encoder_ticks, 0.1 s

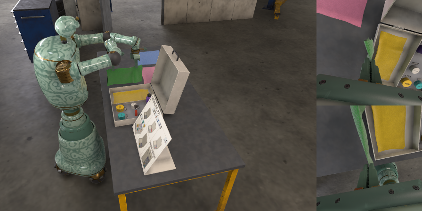R joints 105 -5 -95 91 -113 101 -117, 372 100 221, -1 0 -100, 0 -100 0, 2. L joints 93 19 -81 74 124 -119 94, 561 101 222, 0 -1 -100, 0 -100 1, 2. Torso joints 336. Base. Camera 278 -1614 1160, 21 76 -61, 97 -26 1
3243,1996,964,3085,765,3198,721,2,3109,2266,1128,2886,3465,699,3115,2,336,0,0,2048

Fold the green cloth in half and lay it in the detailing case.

3243,1993,963,3081,766,3199,719,2,3108,2269,1129,2887,3464,700,3114,2,336,0,-38,2048
